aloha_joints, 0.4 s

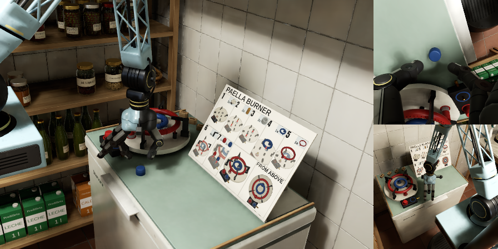R joints -1 37 8 133 -28 11 -115, 511 65 940, 0 0 -100, -86 51 0, 47, tips 0 -37 176, 30 125 157, 0 34 178, -30 124 157. Torso joints 651. Base. Camera 19 -906 1623, 51 73 -46, 83 -55 5
[-0.018, 0.648, 0.141, 2.329, -0.480, 0.185, -2.008, 0.31, 0.000, -0.037, 0.176, 0.030, 0.125, 0.157, 0.000, 0.034, 0.178, -0.030, 0.124, 0.157, 0.651, 0.000, 0.000, 0.000]

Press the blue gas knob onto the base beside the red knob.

[-0.030, 0.669, 0.117, 2.325, -0.473, 0.164, -2.022, 0.31, 0.000, -0.037, 0.176, 0.030, 0.125, 0.157, 0.000, 0.034, 0.178, -0.030, 0.124, 0.157, 0.651, 0.000, 0.000, 0.000]
